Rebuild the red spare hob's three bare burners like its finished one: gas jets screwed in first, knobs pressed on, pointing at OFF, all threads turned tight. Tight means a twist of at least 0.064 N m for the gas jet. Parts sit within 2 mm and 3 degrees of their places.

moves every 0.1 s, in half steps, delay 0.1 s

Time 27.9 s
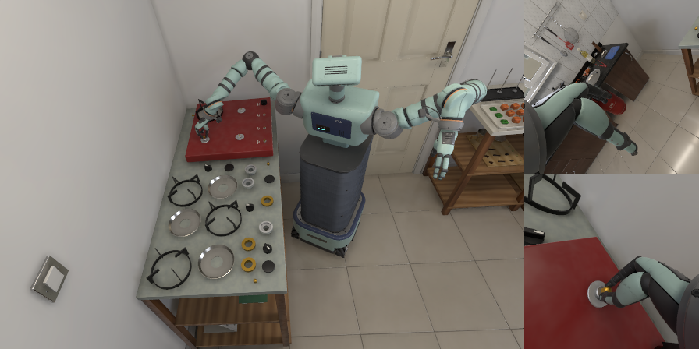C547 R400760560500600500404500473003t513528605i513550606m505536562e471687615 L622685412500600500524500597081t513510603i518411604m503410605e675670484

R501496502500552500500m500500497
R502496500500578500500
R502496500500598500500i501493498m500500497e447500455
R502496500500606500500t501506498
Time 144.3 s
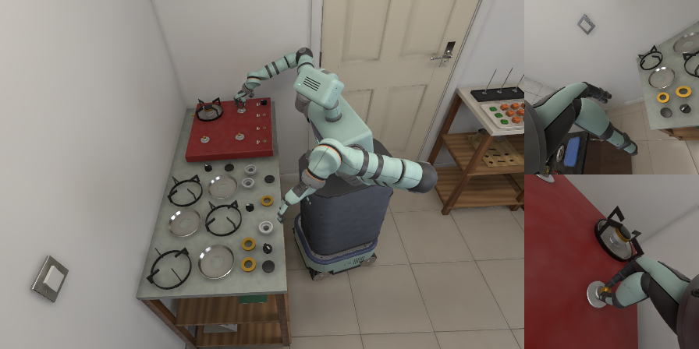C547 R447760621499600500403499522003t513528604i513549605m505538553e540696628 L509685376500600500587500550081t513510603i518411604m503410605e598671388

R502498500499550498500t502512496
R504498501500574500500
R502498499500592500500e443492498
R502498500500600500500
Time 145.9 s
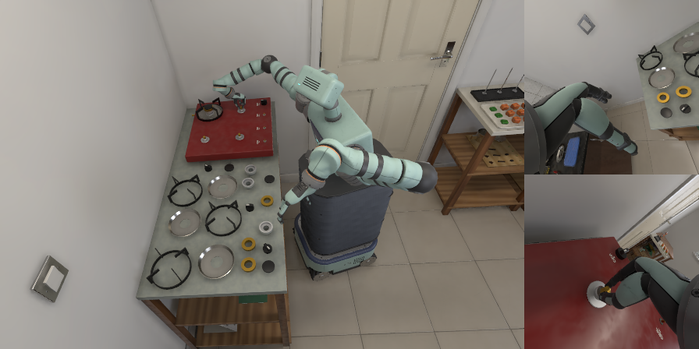C547 R447760620500600500597500524003t513528604i513549606m505538553e495695615 L509685376500600500587500550081t513510603i518411604m503410605e598671388

R502498499500600500500
R502498500500600502500
R502498500500600502500
R502498500500600500500
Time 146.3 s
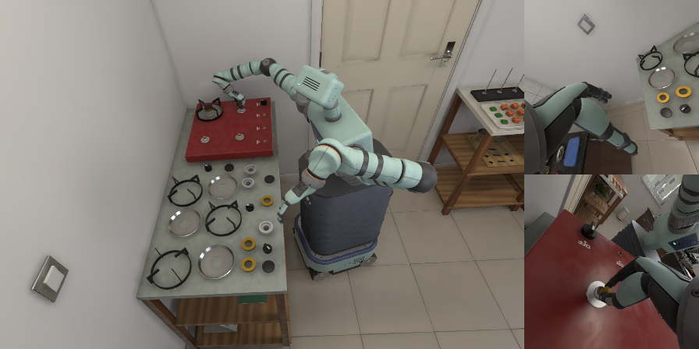C547 R447760620500600500586500448003t513528604i513549606m505538553e495699616 L509685376500600500587500550081t513510603i518411604m503410605e598671388

R502498500500600500500
R502498500500600502500
R502498500500600502500
R502498500500602502500
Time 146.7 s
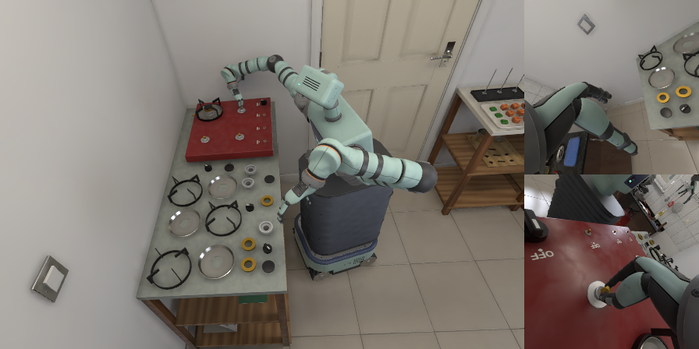C547 R447760620501600500525500403003t513528604i513549606m505538553e505697622 L509685376500600500587500550081t513510603i518411604m503410605e598671388

R502498500501602502500
R502498500502602500500e576466509
R504500501500598502500
R504500501499580504500
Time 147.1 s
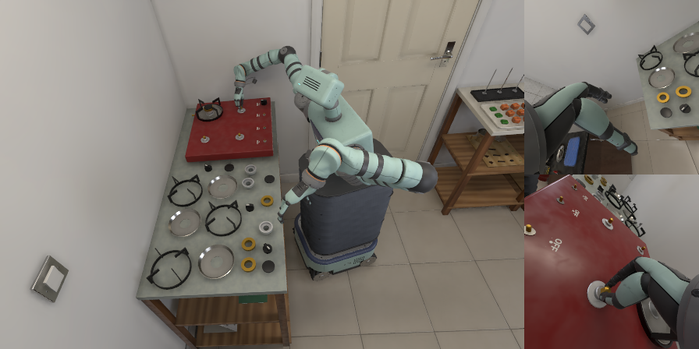C547 R447760620501600501449502414003t513528604i513549606m505538553e521689625 L509685376500600500587500550081t513510603i518411604m503410605e598671388

R502498500500560502500t501509498i501491497
R502498500500536500500t501503499i501497499
R502498499500514500500t500499500i500501500
Rt500499500i500501500
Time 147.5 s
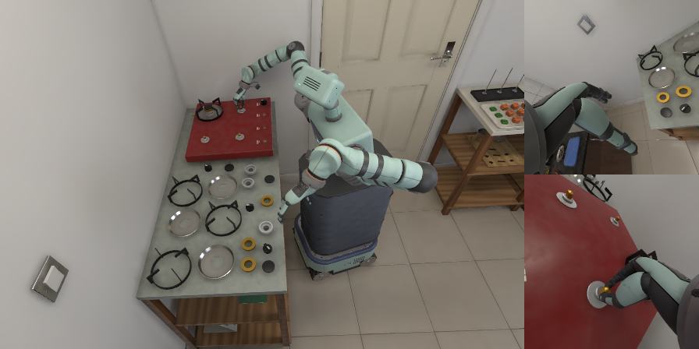C547 R447760620501600500415500447003t513528604i513549606m505538553e529684624 L509685376500600500587500550081t513510603i518411604m503410605e598671388

Rt500498500i499502500
Rt500498500i499502500
Rt501497500i500503500
Rt501499500i500503500m500500501
R502498500502496500500m500498503
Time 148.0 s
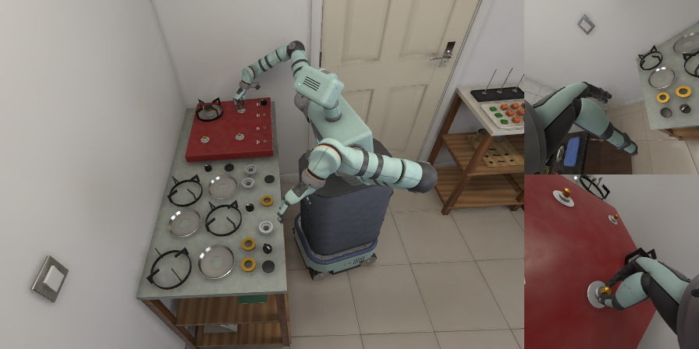C547 R447760620501600500415500448009t513524604i513553606m505538553e529684624 L509685376500600500587500550081t513510603i518411604m503410605e598671388

R504498501500476500500m500499503
R504496501500452500500m500499506
R502498500500426500500
R502498499500406500500m500500503
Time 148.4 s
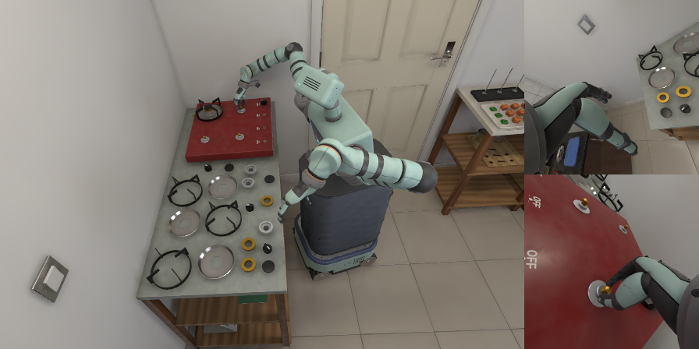C547 R447760621501600500431501427009t513524604i513555606m505536558e527686625 L509685376500600500587500550081t513510603i518411604m503410605e598671388

R500498498500398500500m500500502
R500496498500396500500m500500502
R502496499500394500500
R504498499500396500500m500501502
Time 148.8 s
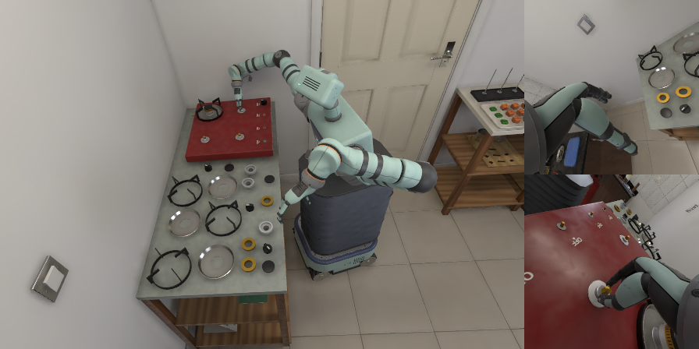C547 R447760621500600500503500400009t513524604i513555606m505536561e511694624 L509685376500600500587500550081t513510603i518411604m503410605e598671388

R502498499502396500500e431526472
R502496499502396500500
R502494499502396499500
R502498499502396499500
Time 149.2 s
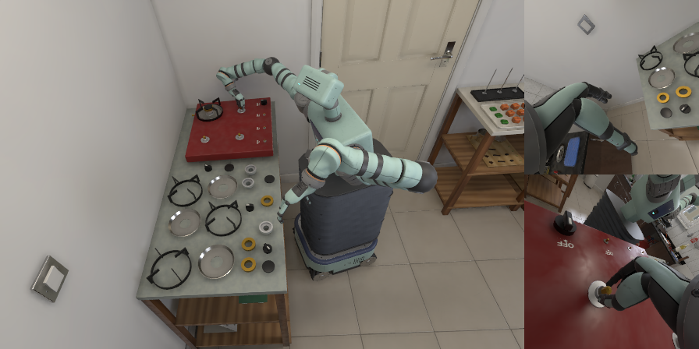C547 R447760620499600499573500432009t513524604i513555606m506537563e498699619 L509685376500600500587500550081t513510603i518411604m503410605e598671388

R502498499502396500500
R504496501502394500500
R504496501502394500500
R502496499502396500500
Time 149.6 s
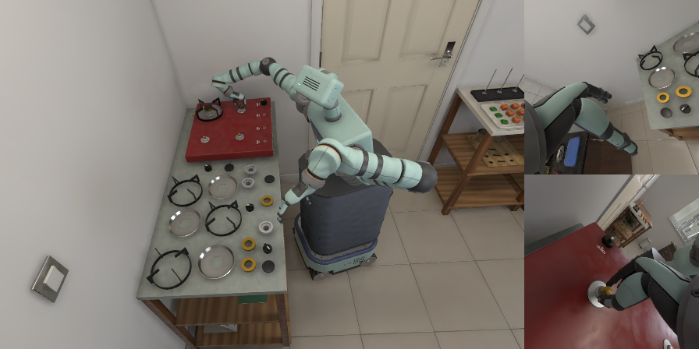C547 R447760620499600499600501505009t513524604i513555606m506537563e493698615 L509685376500600500587500550081t513510603i518411604m503410605e598671388

R502496499502398500500
R502498500500398500500
R502498500500398500500
R502496500500398500500
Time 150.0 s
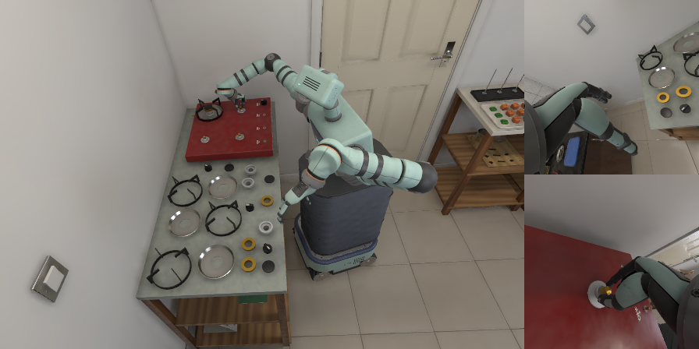C547 R447760620500600500566500576009t513524604i513555606m505537563e499694618 L509685376500600500587500550081t513510603i518411604m503410605e598671388

R502496500500398500500
R504496501500398500500
R504496501500398500500e578498524
R502498500498398501500
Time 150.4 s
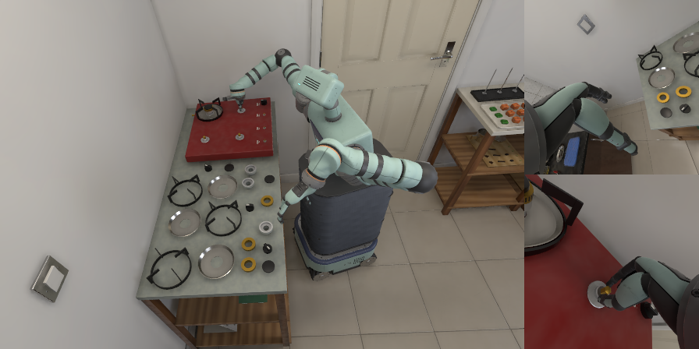C547 R447760621500600500491500600009t513524604i513555606m505537563e513692624 L509685376500600500587500550081t513510603i518411604m503410605e598671388

R502498500498398501500
R504496501500400500500t499503500i500495500e581508513
R504498501500418500500t500505500i501493500
R501498502498442501500i501493500
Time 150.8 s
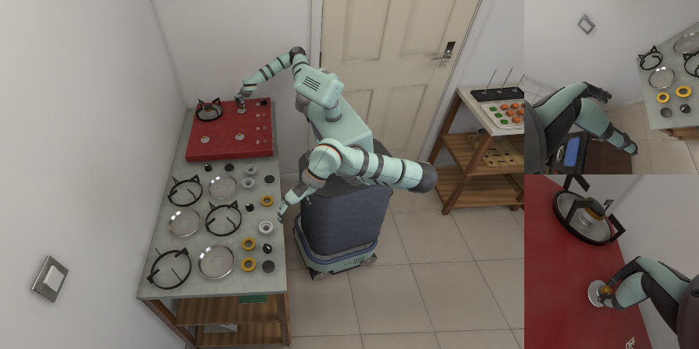C547 R447760620501600501424500565007t513525604i513553606m505537563e531693628 L509685376500600500587500550081t513510603i518411604m503410605e598671388

R500498502498470501500t500505500i500498499
Rt500501500i500496499
R502498499498504500500t500505498i501490497m500500499
R502496500498512500500t501510497i503486496m500500497
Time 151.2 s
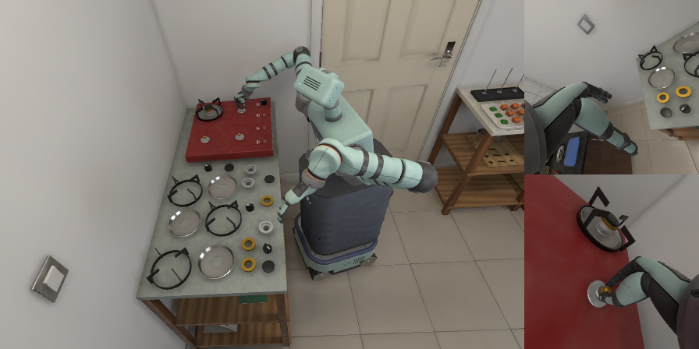C547 R447760620500600500413500550004t513528605i513552606m505537563e537694628 L509685376500600500587500550081t513510603i518411604m503410605e598671388

R502498500500528500500t501512495i503483494
R502498499500550500500t501512496m500500497e465500499
R502498499500576500500m500500497
R502496499500596500500t502512496i502485495
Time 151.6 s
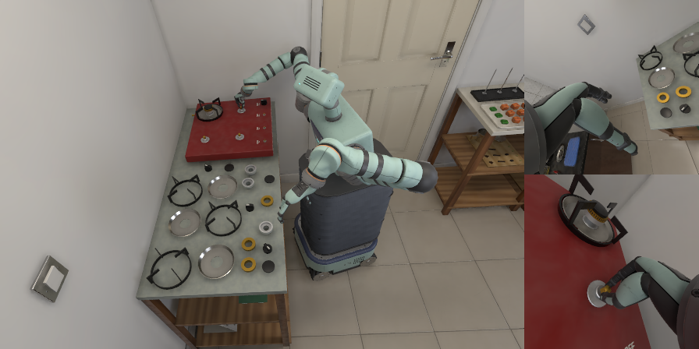C547 R447760621500600499431501572002t512529604i513549606m506537559e533693628 L509685376500600500587500550081t513510603i518411604m503410605e598671388

R502496499500604500500m500500497
R502498499502604500500
R502498499502604499500
R502496499500606498500t503513496i502486495m500500498
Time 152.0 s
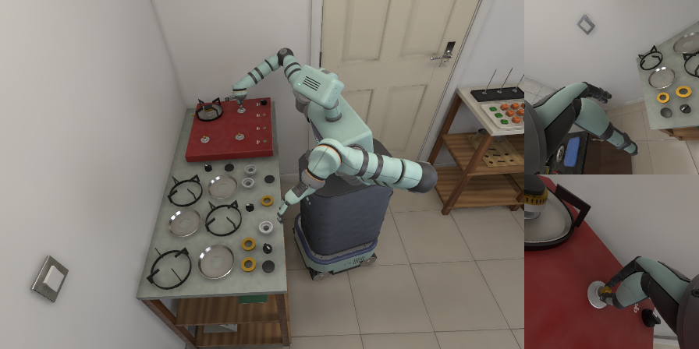C547 R447760621500600499500501600002t512528604i513549606m506537556e516692625 L509685376500600500587500550081t513510603i518411604m503410605e598671388

R502498499500606500500
R502498499502604500500e438504469
R502496499500604498500i502487495m500500498
R500496498500604500500
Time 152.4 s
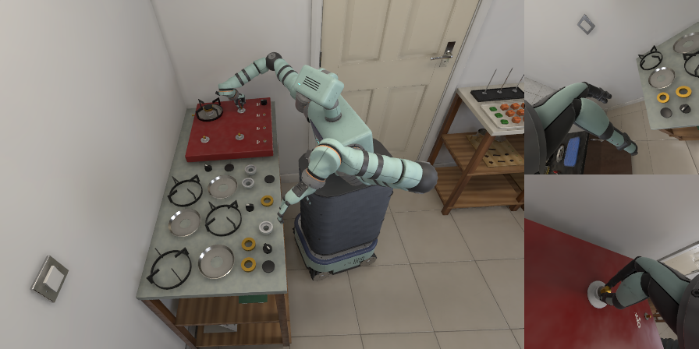C547 R447760620500600500572501570002t512528604i513549606m506537554e501693619 L509685376500600500587500550081t513510603i518411604m503410605e598671388

R500498498502602500500
R502498500500602500500
R502498500500602500500
R502498500500602500500
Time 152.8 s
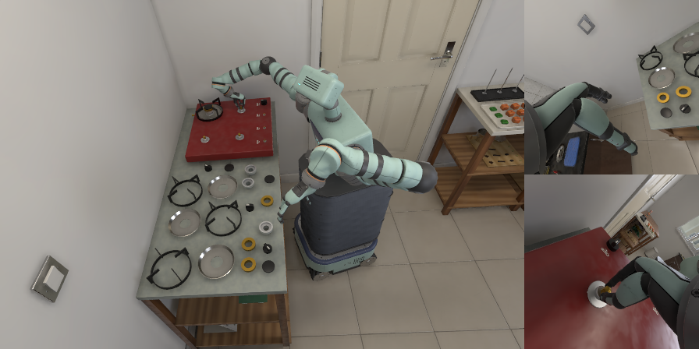C547 R447760620500600500600500497002t512528604i513549606m506537553e494696615 L509685376500600500587500550081t513510603i518411604m503410605e598671388

R502498500500600500500t504512496
R502496500500600500500
R502498500500602500500
R501498502500602502500
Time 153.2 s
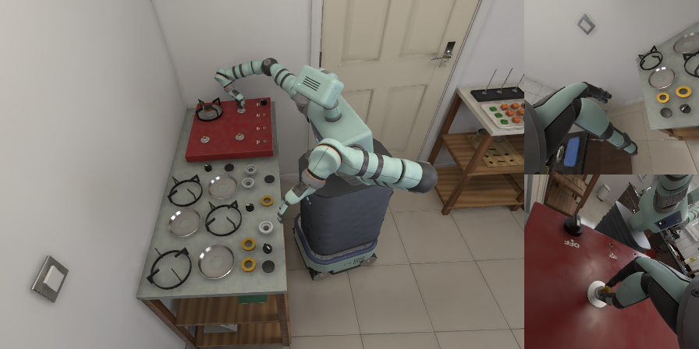C547 R447761620500600500569500427002t513528604i513549606m506537553e496700617 L509685376500600500587500550081t513510603i518411604m503410605e598671388

R503496503500602502500
R504496501500602500500
R504498501500602500500
R504498501501602502500
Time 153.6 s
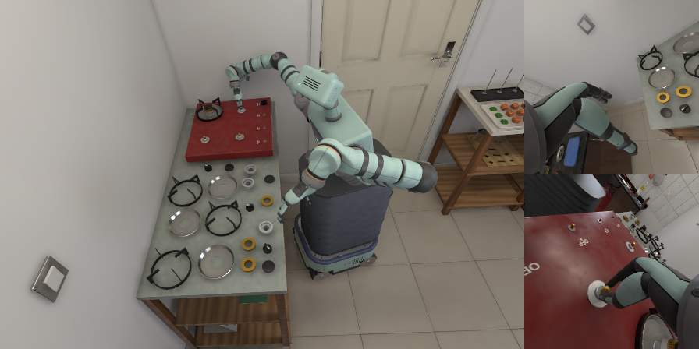C547 R447761620501600500497500400002t513528604i513549606m506537553e508696623 L509685376500600500587500550081t513510603i518411604m503410605e598671388

R504496501501602502500e578462510
R504498501500600502500
R504498499500582502500
R504496499500560502500t502509497i502490497
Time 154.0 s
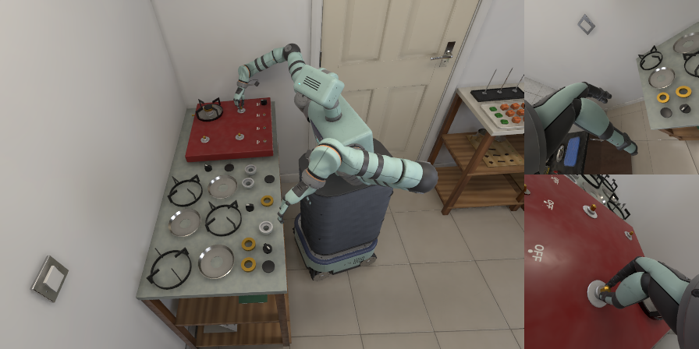C547 R447761621501600500429500430002t514529604i513549606m506537553e524687625 L509685376500600500587500550081t513510603i518411604m503410605e598670388

R504496499501536502500t501503499i501496499
R504498499502516500500t500499500i500501500
Rt500499500
Rt500498500i499501499
